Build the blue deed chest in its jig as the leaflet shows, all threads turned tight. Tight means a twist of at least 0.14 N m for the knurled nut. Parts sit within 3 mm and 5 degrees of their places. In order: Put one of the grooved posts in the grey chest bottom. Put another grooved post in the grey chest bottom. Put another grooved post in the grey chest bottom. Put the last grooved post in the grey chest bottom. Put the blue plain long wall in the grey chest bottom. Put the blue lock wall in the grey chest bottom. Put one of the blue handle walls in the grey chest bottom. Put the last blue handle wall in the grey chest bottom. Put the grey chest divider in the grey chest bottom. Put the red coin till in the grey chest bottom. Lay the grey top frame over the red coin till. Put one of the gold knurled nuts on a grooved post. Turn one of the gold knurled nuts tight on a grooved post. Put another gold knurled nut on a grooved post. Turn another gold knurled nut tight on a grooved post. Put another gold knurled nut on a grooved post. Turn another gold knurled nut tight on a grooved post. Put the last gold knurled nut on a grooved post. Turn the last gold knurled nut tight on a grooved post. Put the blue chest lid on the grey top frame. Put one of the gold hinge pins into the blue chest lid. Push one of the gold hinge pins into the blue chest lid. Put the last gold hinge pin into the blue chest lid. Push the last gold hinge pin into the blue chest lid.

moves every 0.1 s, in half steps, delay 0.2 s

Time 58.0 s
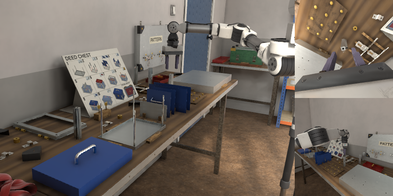C516 R540577650500600499405500470048e630524636

R500544500
R500534500
R500522500
hold
hold
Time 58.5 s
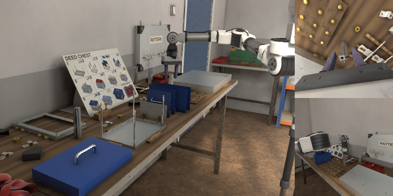C516 R540590651500600499405500470048e630529638

R500500500500500500460
R500500500500500500460
R500500500500500500460
hold
hold
R500500500500500500463
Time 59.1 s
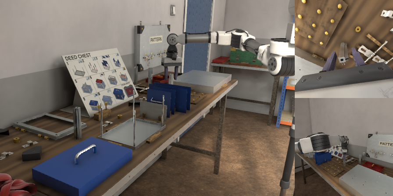C516 R540590651500600499405500470037e630529638

hold
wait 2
R500488500
R500468500
R502454499
R506454498e508472494
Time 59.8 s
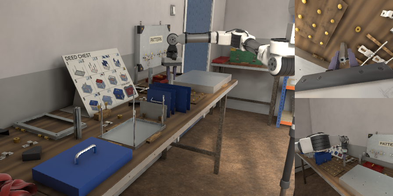C516 R540589651500600499405500470025e630528638

R515446490e516464494
R527428477e529458494
R535412457500496500500e538450492
R535402436500492500500e536460493
R527406414500490500500e523472493
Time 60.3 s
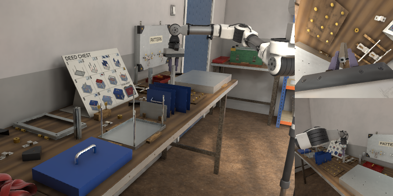C516 R545572647500600500405500469025e636517636

R515420398499488498500e507472489
R499438385499482498500e489468483
R486454375500480500500e470470481
R476472370500478500500e450498487
R471486370499478498500e434512488
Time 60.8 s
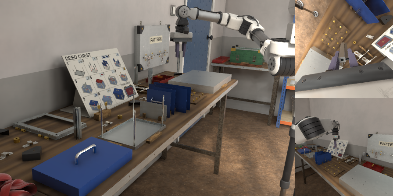C516 R549551621500600500410500457025e636509632

R465494372497478500500e428504477
R464494371498478501500e427492467
R464494371500478500500e424488460
R465494372500478500500e421488454
R465496372500478500500e421492447
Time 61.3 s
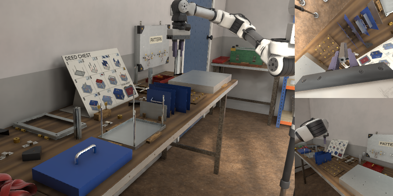C516 R541548585500600500420500440025e617508625

R465496372498478501500e411516445
R464496371498478501500e410520437
R464496371500478500500
R465498372500478500500
R466500374500478503500e432500411
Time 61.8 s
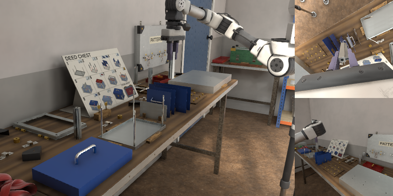C516 R531547550501600500435500424025e594510608

R468506385500480503500e443500415
R473512400500482500500e454504421
R480518427500486500500
R488524458498492501500
R494518481
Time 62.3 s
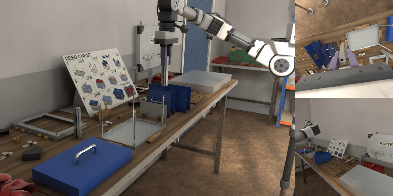C516 R523548520501600500450501413025e579511586

R499508493
hold
hold
hold
R498502501
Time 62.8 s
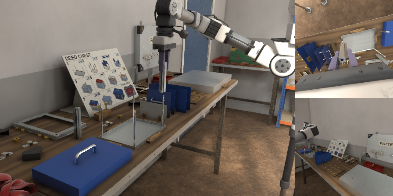C516 R522551516500600500452500412025e578513585

R500506500500500497500
R501510502502500496500
R501512502502500496500
R500512500
R500512500500500497500
R498510501
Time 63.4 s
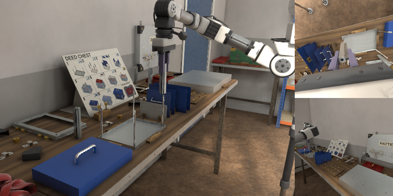C516 R522554516503600501452502412025e577514584

R498510501
R500510500
R500508500
R498508501
R498508501
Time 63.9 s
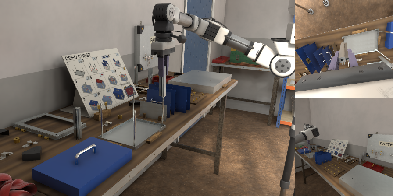C516 R522557516504600501452502412025e576516585

R497510500
R497510500
R500510500
R500510500
R500510500
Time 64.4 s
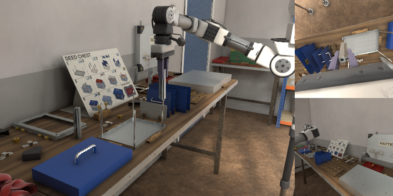C516 R522559516504600501452503412025e576517585

R500508500e501496502
hold
hold
hold
R503522500498500504500
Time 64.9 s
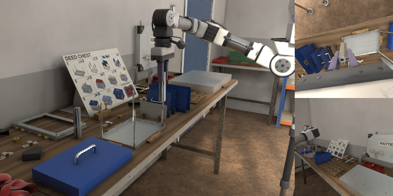C516 R522561516504600501452502412025e576517585

R504548502498500507500
R503576500
R502594499500500503500e495538515
R500592500e496536514
R501578502498500501500e496532511
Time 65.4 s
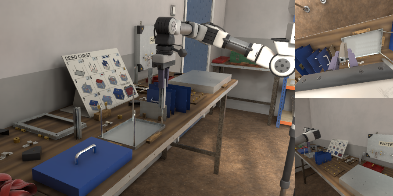C516 R522574516500600500452500412025e575524590

R503556500e495528507
R503536500e496518501
R502518499502500499500
hold
R501504502
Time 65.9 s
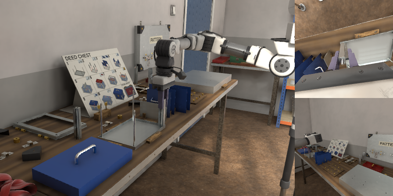C516 R523590516500600500452499412025e574530591

hold
R500500500500500500500
hold
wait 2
R500500500500500500523
hold
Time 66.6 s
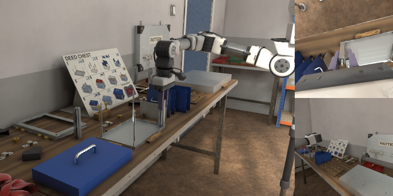C516 R523590516500600500452500412025e574530591

hold
hold
hold
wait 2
R500486500
R501466502
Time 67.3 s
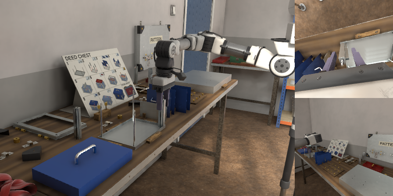C516 R523590516500600500452500412048e574530591

R501446502
R500432500e507468496
R497436508500494497500e507470496
R494452518499484496500e507482502
R488468542496466493500e507500515
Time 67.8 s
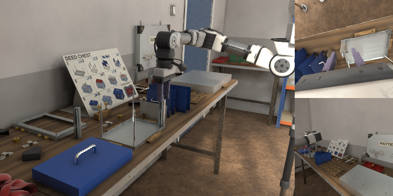C516 R523577516500600500452500412048e576523590

R484478564497448487500e507510520
R478486579497436484500e504516517
R478490585499430483500e501514510
R477494590501428483500e500502503
R476498592503428482500e500488494
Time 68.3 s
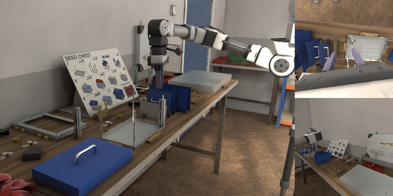C516 R518570531510599499493500400048e577525594

R476498592506428482500e498486488
R476498592508428485500e497486487
R473498591510426487500e502478487
R471498593512428487500e502482490
R473496583512436490500e503488497
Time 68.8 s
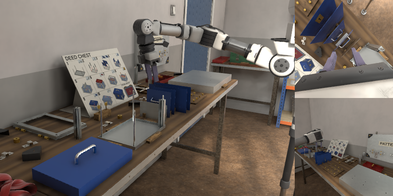C516 R512569556522596514557499418048e577522592

R476498570512444492500
R482498552509458495500
R487498534506472498500
R494500518504484499500
hold
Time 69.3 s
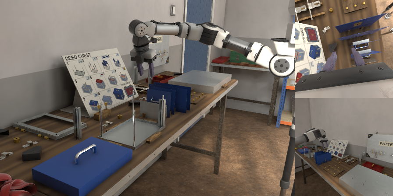C516 R505568575517593533590499456048e578520593

hold
hold
B502497498
B506489493
B512480487
B516473482
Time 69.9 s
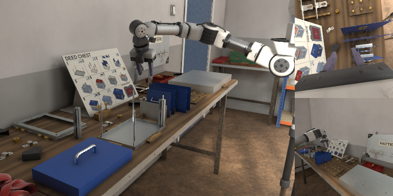C516 R505568578516592535591499460048e578520596

B519467478
B521464476
B522463475
R498500501 B521464475
B519467478
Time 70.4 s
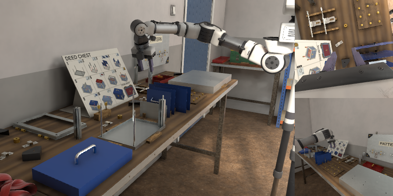C516 R506568613519592534588499453048e581520627

B516473482
B512480486
B507488492
hold
hold
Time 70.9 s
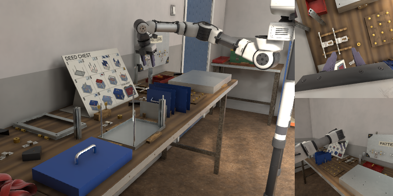C516 R509568645521592532584499446048e584520650

hold
hold
hold
hold
hold
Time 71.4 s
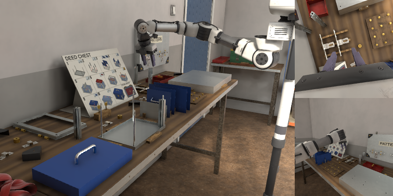C516 R509568645521592532584499446048e584520650

R497502515502490499488
R494502534505476496500
R490504556509460495500
R485504575512446495500
R481504589516436497500e537488537
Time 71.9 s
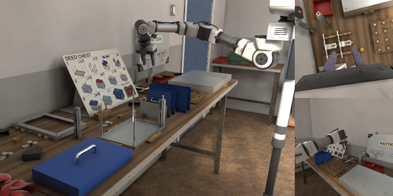C516 R508569652517591539592499462038e586520652

R478506595517430499500e548484544
R478506595516428500500e554490551
R477506593515428503500e564496556
R476504592515428505500e566502556
R474504590515428505500e571510555
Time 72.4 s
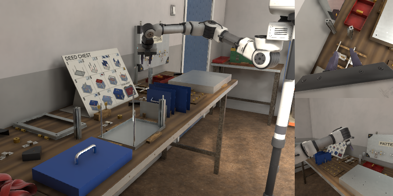C516 R502571677487584553597499524036e598518664

R475506587515430508500e572520554
R476506583512432511500e571530553
R479506573509438511500e563534543
R482504562506448510500
R488502544505462509500
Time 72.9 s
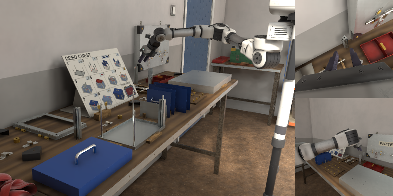C516 R495572700449575543563499577036e616524677

R493502529504476507500
R496500514501488504500
hold
hold
hold
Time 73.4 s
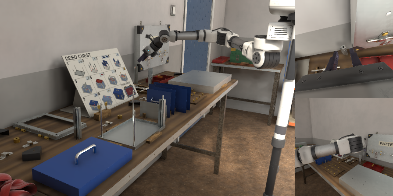C516 R493572707437571533546500589036e621529681

hold
hold
R500502497
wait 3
R484512503500496500500
R471524506500494500500
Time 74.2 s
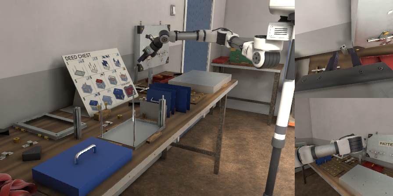C516 R493572707438571533546500589036e621529681

R471540509500494500500
R475548511
R478548511
R481542508
R487532506e482516494
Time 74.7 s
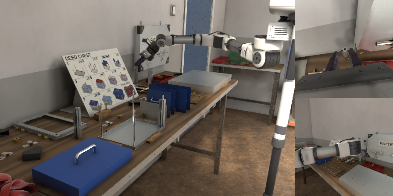C516 R487582709436571530543500590036e614538679

R491524505e488508495
R495512504
R498504501
hold
hold
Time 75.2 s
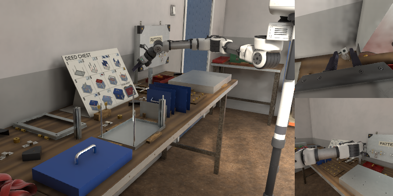C516 R484588710436571530543500590036e611540678

hold
hold
R501498502
hold
hold
hold
R500500500500500500464
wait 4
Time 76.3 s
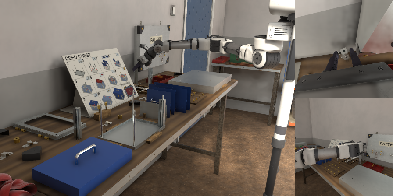C516 R484588710436571530543500590028e611540678

hold
R500490500
R500470500
R500454497
R502448490
R506450466
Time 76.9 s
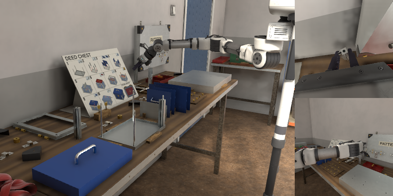C516 R484584710436571530543500590026e611538678

R511450433e520454502
R518454401500502500500e523442499
R521460382e520446496
R523466373e512452492
R522470368497500500500e504452486
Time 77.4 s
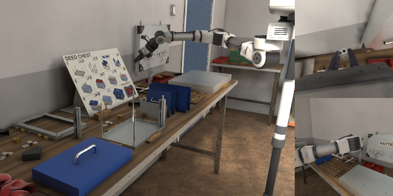C516 R487571693436571531544500590026e616526678

R523472367e497476490
R523472367e487492490
R522472368500502500500e475504490
R522472368e464504483
R522472368
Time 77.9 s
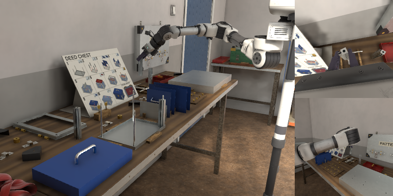C516 R494563658437571531544500590026e614520675

R522472368e450498469
R523472367500502500500e443502464
R522474368e440492454
R522474368e433500446
R523472370499502498500e433500439
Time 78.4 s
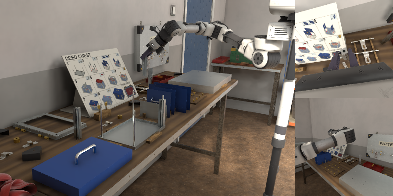C516 R501555622437571532546500589026e601518666

R523474370e436486428
R523472370e441474419
R525474369e446472412
R523474370e450474404
R523474370498502501500e454476397
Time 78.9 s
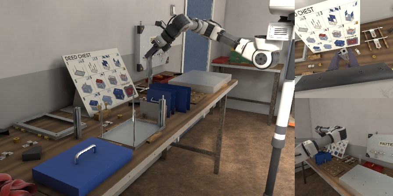C516 R508548587438571533547500589026e584514646

R523472370e460478392
R523472370e467482387
R523476370500500500500e473486381
R523482367e479492376
R523492367e486498375
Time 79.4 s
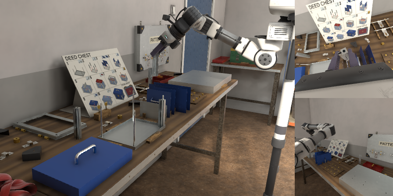C516 R514541551438571533548500588026e574509616

R522508381500500500500e492506386
R519526402e496512406
R511536433e501510436
R506538466498500501500e498510470
R502528490e496510493
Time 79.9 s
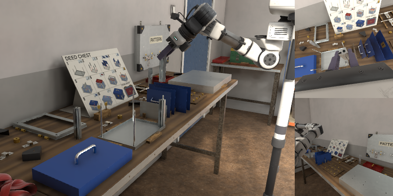C516 R520543520438571534548500588026e572510588

hold
R500502500
hold
hold
R501500502502518499500
